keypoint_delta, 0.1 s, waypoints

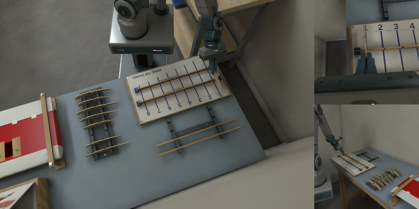R 256 788 484, 18 82 -54, -95 0 -32, 2. Base. Camera 853, -1 93 37, 100 1 0

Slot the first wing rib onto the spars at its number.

R500506499495500499503500502 B500500500
